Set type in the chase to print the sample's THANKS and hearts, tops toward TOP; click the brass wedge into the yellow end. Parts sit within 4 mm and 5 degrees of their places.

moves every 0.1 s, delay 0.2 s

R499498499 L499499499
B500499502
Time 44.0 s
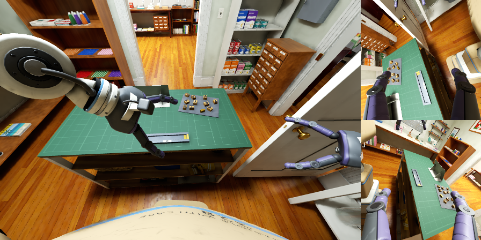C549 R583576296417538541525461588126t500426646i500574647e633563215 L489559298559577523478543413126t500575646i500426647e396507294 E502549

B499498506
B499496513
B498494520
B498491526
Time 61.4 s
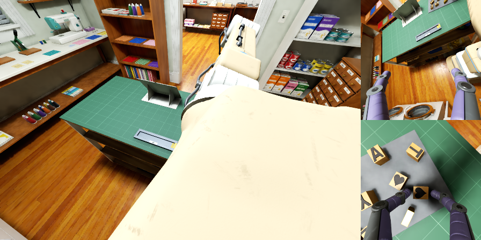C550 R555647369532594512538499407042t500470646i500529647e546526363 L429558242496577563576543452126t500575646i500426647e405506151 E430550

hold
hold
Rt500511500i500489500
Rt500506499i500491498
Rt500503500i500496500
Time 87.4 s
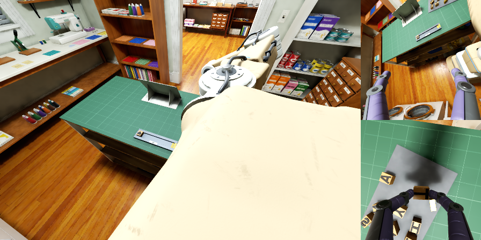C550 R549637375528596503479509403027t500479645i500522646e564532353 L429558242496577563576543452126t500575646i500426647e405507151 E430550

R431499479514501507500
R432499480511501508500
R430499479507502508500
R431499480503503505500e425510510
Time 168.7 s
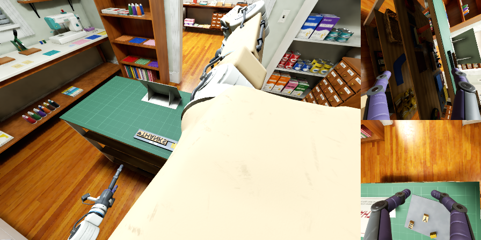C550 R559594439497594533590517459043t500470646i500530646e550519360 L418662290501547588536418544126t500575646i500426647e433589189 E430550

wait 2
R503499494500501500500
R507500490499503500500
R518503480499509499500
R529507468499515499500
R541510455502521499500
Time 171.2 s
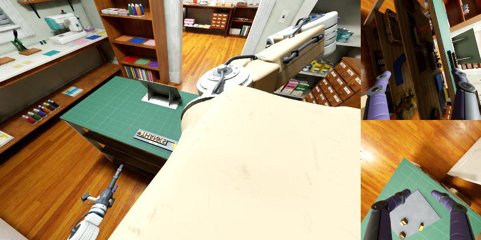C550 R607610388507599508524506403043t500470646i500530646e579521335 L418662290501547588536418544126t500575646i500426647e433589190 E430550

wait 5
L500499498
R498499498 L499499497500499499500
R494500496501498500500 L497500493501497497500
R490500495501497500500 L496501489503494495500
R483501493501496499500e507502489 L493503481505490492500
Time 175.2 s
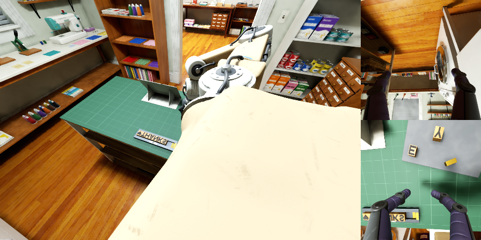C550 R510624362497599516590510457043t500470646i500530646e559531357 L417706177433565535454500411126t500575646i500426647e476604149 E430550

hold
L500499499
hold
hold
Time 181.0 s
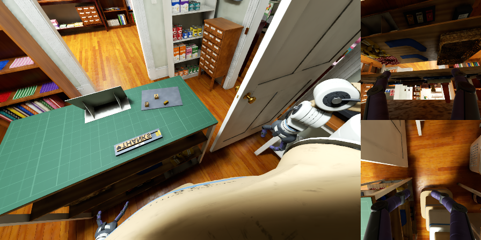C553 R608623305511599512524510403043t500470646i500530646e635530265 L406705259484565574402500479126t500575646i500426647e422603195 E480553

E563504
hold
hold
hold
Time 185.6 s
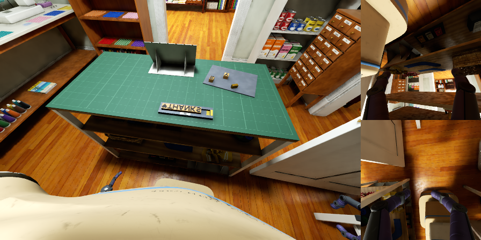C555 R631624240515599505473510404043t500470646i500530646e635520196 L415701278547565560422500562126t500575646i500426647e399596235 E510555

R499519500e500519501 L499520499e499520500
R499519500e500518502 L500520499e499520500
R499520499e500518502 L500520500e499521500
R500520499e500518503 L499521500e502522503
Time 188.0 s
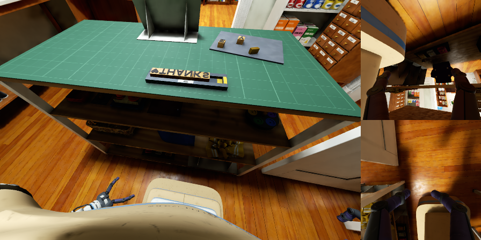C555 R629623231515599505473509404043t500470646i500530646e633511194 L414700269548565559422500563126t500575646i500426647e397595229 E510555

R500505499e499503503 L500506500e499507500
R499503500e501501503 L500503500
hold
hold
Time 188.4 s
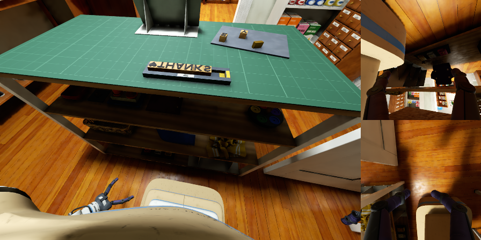C555 R629621230515599505473509404043t500470646i500530646e632508194 L414699268548565559422500562126t500575646i500426647e395594226 E510555

hold
Rt500498500i500502500 L500499500
R499499500500501500500t500497500i500503500 L500498501
R499500500500502500500 L500495501501501500500
R497502501499506501500 L502488504503504500500
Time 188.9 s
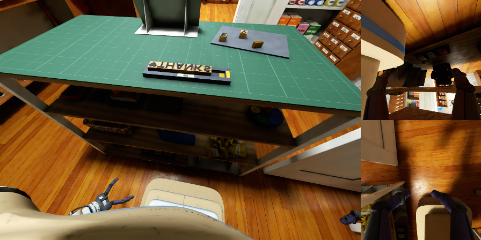C555 R629622230515599505473509404044t500470646i500530646e633509195 L414699268548565560422500562126t500575646i500426647e395595227 E510555

R494504503498510503500 L505480509506507501500
R490507506497517505500i500501500 L508466516510510501500
R487510507495524507500 L513453521514515501500
R483514510494531509500 L518440526518519501500
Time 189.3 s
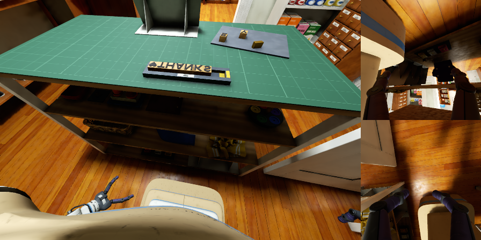C555 R628622230514599504467508406048t500467646i500532646e634511197 L414696269549563560424498565126t500575646i500426647e390591226 E510555

R479517512493538510500 L523430530522523502500
R477519513492542511500 L529425531524526502500
R476520514491545513500 L535424529526528502500
R476521514491546513500 L541428524527529502500
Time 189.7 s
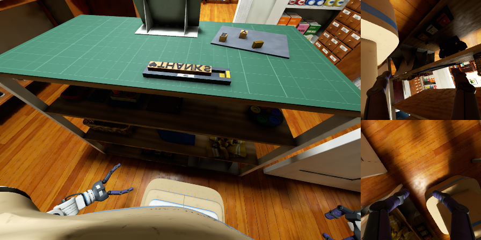C555 R621629234500600492429494430049t500467646i500533646e638523204 L422671280563551559444477580126t500575646i500426647e374578229 E510555

R476521513491546513500 L547435518527529501500
R475521513491546513500 L554443511527529501500
R475522513491546513500 L562449505527530502500
R476521512492545512500 L569459496526529502500
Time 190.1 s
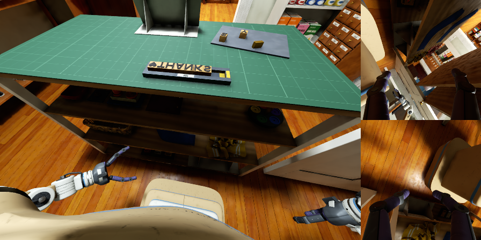C555 R610638240474596487404473489049t500467646i500533646e639536209 L440642290582535545479446581126t500575646i500426647e363564243 E510555

R475522512492547513500 L577465489527530503500
R475521511492546513500 L583473482526530503500
R474521512492546513500 L589479477526530503500
R476520511493544511500 L589485473525528503500
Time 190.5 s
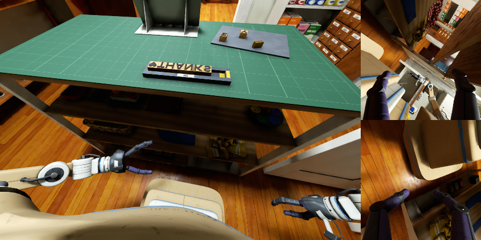C555 R599647246452588500425459553049t500467646i500533646e638543210 L468624289595526519510419557126t500575646i500426647e366566253 E510555

R477518510493541510500 L586490471523526503500
R480515508494535509500 L576493473520522503500
R483512506496530508500 L565495476517519502500
R488508505497522505500 L547497482513514502500
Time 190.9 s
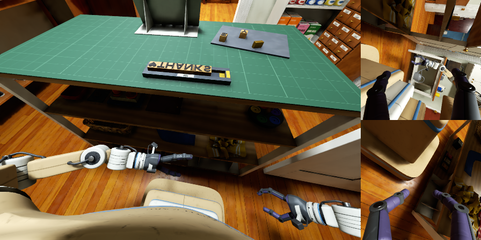C555 R588656251445580523478460589049t500467646i500533646e636550208 L504618277596528491529406518126t500575646i500426647e386585266 E510555

R491505503498515503500 L533498487509510502500
R495502502499508502500 L519498493505505501500
R497500500500504501500 L509498496
hold
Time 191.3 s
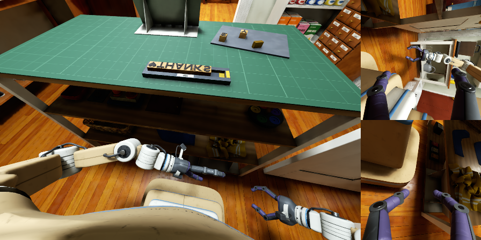C555 R583660254447577536513465593049t500467646i500533646e634556206 L525617269592533477532406493126t500575646i500426647e406591276 E510555

R499499499
hold
L500499500
hold
hold
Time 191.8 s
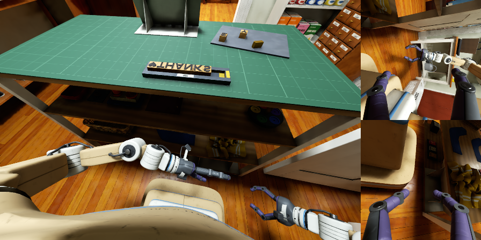C555 R582661254448576538516465592049t500467646i500533646e634557205 L528617268591534476533406491126t500575646i500426647e409592277 E510555

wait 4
R494499503501501502500
R485499510502502504500
R475499517503503507500
R466498523505505510500e487527498
R460496528506507513500e481533492
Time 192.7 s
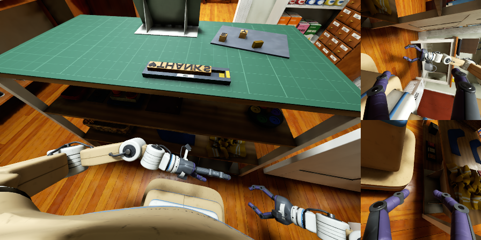C555 R581661255447575539518465592049t500467646i500533646e633559206 L528617268591534476533406491126t500575646i500426647e409592277 E510555

R458494531506510515500e475538488
R461492533506514516500e468539483
R466491535505519517500e460540478
R478491532504523518500e453537472
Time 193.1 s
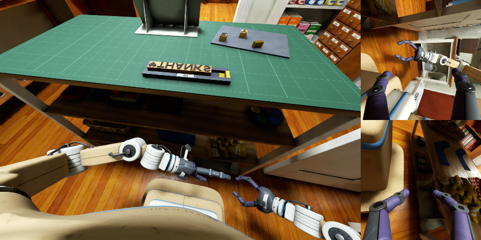C555 R566660266439563548531462587049t500467646i500533646e626571203 L528617268591534476533406491126t500575646i500426647e409592277 E510555

R493494525502527518500e447532468
R508500514500530516500e442525464
R522508501497533515500e437518462
R533516485495535513500e436509463
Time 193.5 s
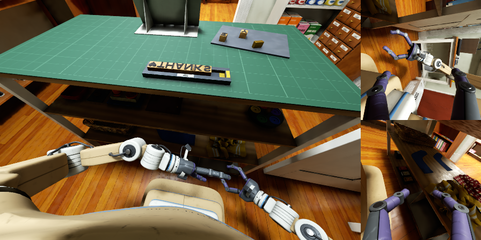C555 R555656282445542572567471569049t500467646i500533646e607586192 L528617268591534476533406491126t500575646i500426647e409592277 E510555

R540522467492536511500e435501464
R541526450490534508500e437494468
R538527438489532506500e442488473
R532524430489530505500e447485479
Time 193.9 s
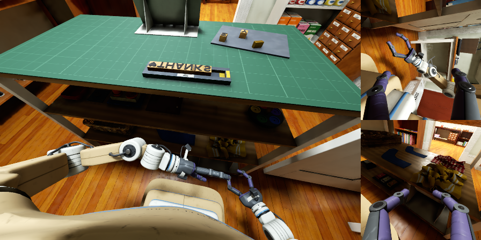C555 R568662277477540588595491529049t500467646i500533646e582591177 L528617268591534476533406491126t500575646i500426647e409592277 E510555

R526520427489528504500e452483483
R518514433490522502500e461484488
R512509444492517501500e470487492
R507505460494512501500e479490495
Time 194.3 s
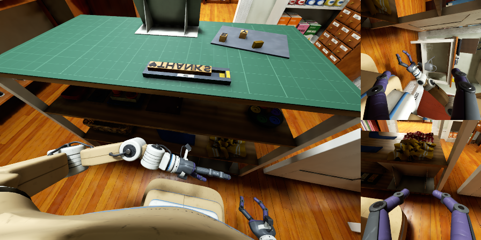C555 R583673249510554584599501488049t500467646i500533646e560585168 L528617268591534476532406491126t500575646i500426647e409592277 E510555

R503502478496507500500
R501500492
hold
hold
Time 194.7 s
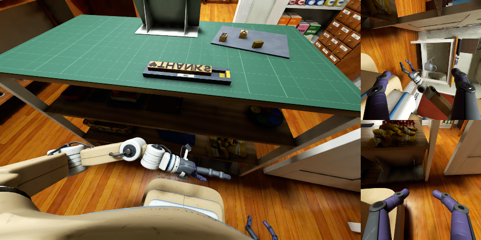C555 R587676231524562575595500470049t500467646i500533646e551581165 L528617268591534476532406491126t500575646i500426647e409592277 E510555

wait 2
R500500500 L500500499
R500504499e500505501 L500504499e500505501
R499510498e499511502 L500510499e500511502
R499516498e498516502 L499516499e500518503
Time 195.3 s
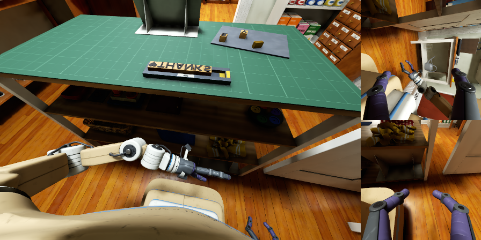C555 R587676231524562575595500469049t500467646i500533646e551580165 L528617268591534476532406491126t500575646i500426647e409592277 E510555

R499522499e500521504 L499522499500501500500e500523502
R500527499e502525506 L499527499e500525501
R500524500500500500500e501523505 L500524500500500500500e500524501
R500523499e500522504 L500523499e500524501
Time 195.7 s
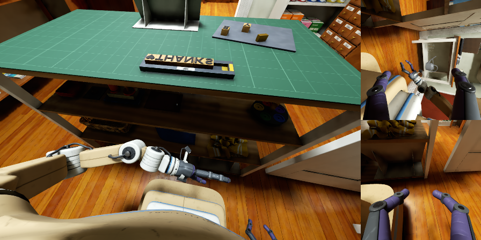C555 R587677228524562575595500469049t500467646i500533646e550579164 L528618266591534475533406491126t500575646i500426647e409591276 E510555

R500521499e500521503 L500521499e500523502
R500521499e500521504 L500522499e500524502
R500520500e500520503 L500520500e500523502
R500520500e500520503 L500520500e500523502
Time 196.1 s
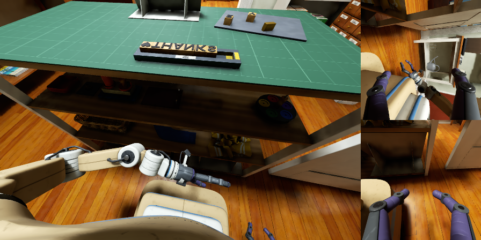C555 R586678225524562575595500469049t500467646i500533646e550579163 L527619263591534476533406491126t500575646i500426647e408591274 E510555

R500519500e500519503 L500518500e500522502
R500520500e500520504 L499520499e500523501
R500519500e500520503 L499519499e499523502
R500520500e500521503 L500520500e500524502
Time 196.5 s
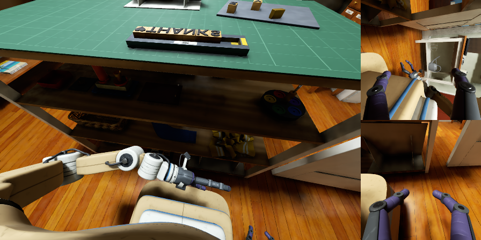C555 R586677222524562575595500469049t500467646i500533646e550579162 L527618260591534476533406491126t500575646i500426647e408592271 E510555

R500519501e499520503 L500518500e500523503
R500516501e498518502 L500515500e500523504
R500508502e497512501 L500508500e500516503
R500502501501500500500 L500501501501500500500
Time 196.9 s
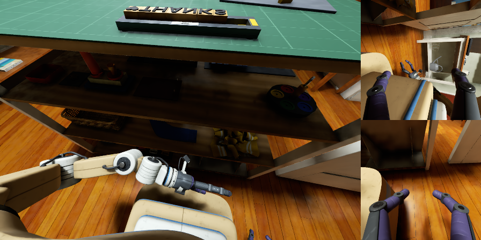C555 R585677219524562574595500469049t500467646i500533646e549579160 L526617257591534476533406491126t500575646i500426647e407593269 E510555

L500499500
hold
hold
hold
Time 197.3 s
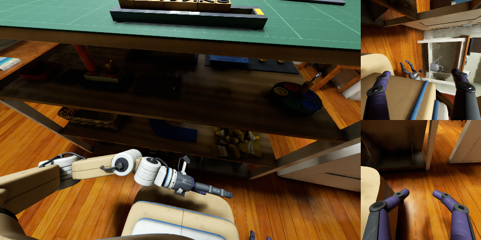C555 R585675219524561575595500469049t500467646i500533646e549578159 L526615256591534476533406490126t500575646i500426647e407593269 E510555

R500501499 L500501499
R500506498e499506501 L500507499499500500500e500508500
R500514498499500500500e498514503 L499515499e500518501
R499522498e499521504 L499523499e499525501
R500526499e502524506 L500526499e500526499
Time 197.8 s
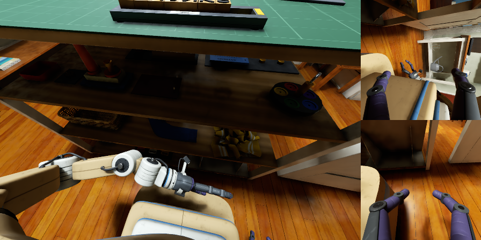C555 R585675218524561575595500469049t500467646i500533646e549578159 L526616256591534476533406491126t500575646i500426647e407593268 E510555

R500526499e503524507 L500526499e500525499
R500523499e502522506 L500522500e500524500
R500520500e501520505 L500519500e500523501
R501517501e500519504 L500517500e500523502
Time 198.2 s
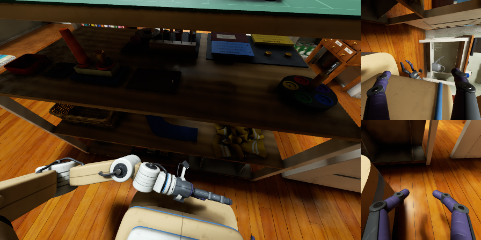C555 R584676214524562574595500469049t500467646i500533646e549577158 L525617251591534476533406492126t500575646i500426647e406594264 E510555

R501510503e497514502 L500510501e500520503
R500503503501500500500 L500502501501500500500
hold
hold
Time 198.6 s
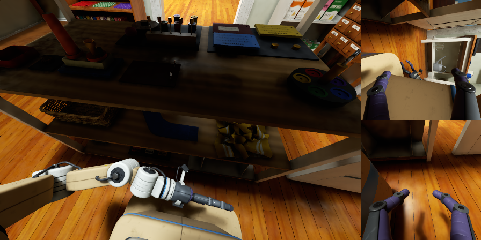C555 R584674211524562575595500469049t500467646i500533646e548576156 L525615248591534476533406491126t500575646i500426647e405594261 E510555

hold
hold
B501502501
B503509507
